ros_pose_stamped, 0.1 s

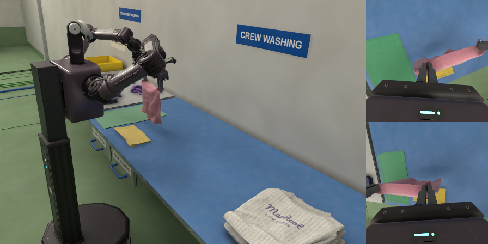R 457 -140 1124, 21 25 -95, -4 -96 -26, 4. L 469 41 1127, 18 -27 -95, -46 -87 16, 4. Base. Camera -479 -1546 1629, 57 72 -39, 79 -61 2
right_pose: {position: {x: 0.4571, y: -0.1396, z: 1.1242}, orientation: {x: -0.986, y: 0.031, z: -0.103, w: 0.129}}
right_gripper: {position: 0.0040}
left_pose: {position: {x: 0.4694, y: 0.0411, z: 1.1266}, orientation: {x: 0.960, y: -0.226, z: 0.119, w: 0.112}}
left_gripper: {position: 0.0039}
base: {forward: 0.0000, left: 0.0000, turn_left: 0.000}

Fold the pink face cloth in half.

right_pose: {position: {x: 0.4568, y: -0.1482, z: 1.1016}, orientation: {x: -0.988, y: 0.031, z: -0.096, w: 0.117}}
right_gripper: {position: 0.0000}
left_pose: {position: {x: 0.4668, y: 0.0313, z: 1.1010}, orientation: {x: 0.962, y: -0.227, z: 0.111, w: 0.101}}
left_gripper: {position: 0.0000}
base: {forward: -0.0001, left: 0.0000, turn_left: 0.000}
